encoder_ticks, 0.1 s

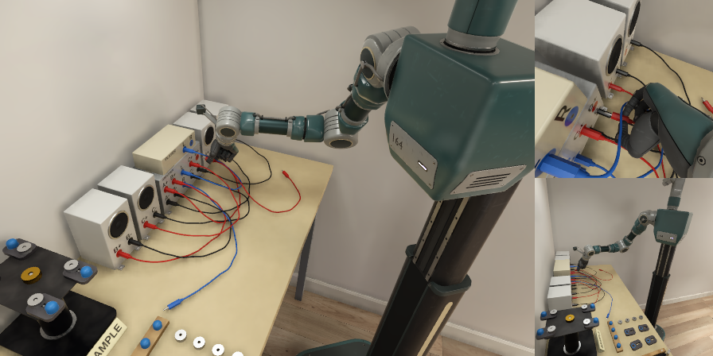R joints -10 36 21 90 11 -80 120, 383 -565 80, 49 1 -87, -53 -79 -31, 1, tips 17 35 106, 18 57 108, 6 45 63, -10 43 56, -22 42 51. Torso joints 876. Base. Camera 475 440 776, -22 -77 -60, -97 25 4
1929,2454,2282,3072,2175,1135,3418,1,17,35,106,18,57,108,6,45,63,-10,43,56,-22,42,51,876,0,0,2048

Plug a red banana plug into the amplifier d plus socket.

1953,2456,2273,3040,2171,1146,3417,0,18,43,102,20,49,104,6,44,63,-10,42,57,-21,41,52,876,0,0,2048
